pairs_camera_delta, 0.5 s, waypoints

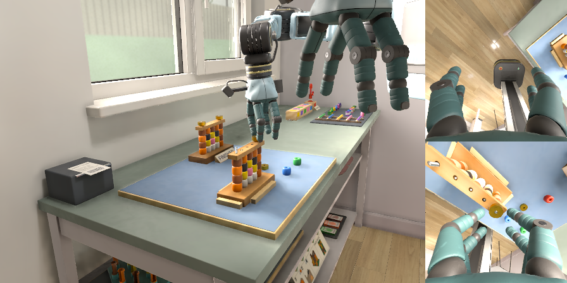R 126 -23 795, 12 96 27, -14 -25 96, 35, tips 18 -26 131, 19 26 131, -19 25 131, -19 -25 131. L 155 -59 385, 4 96 26, -23 -24 94, 112, tips 19 66 131, 19 -66 131, -19 -66 131, -19 66 131. Base. Camera 337, -4 -97 -26

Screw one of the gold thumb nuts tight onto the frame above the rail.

R: position x=-14 y=-4 z=+15 rotation rx=-2.6 ry=-66.6 rz=-18.0 grip=-1 thumb thumb_x=+0 thumb_y=-1 thumb_z=+0 index index_x=+0 index_y=+0 index_z=+0 middle middle_x=+0 middle_y=+0 middle_z=+0 ring ring_x=+0 ring_y=+0 ring_z=+0 | L: position x=+0 y=+0 z=+0 rotation rx=+0.0 ry=+0.0 rz=+0.1
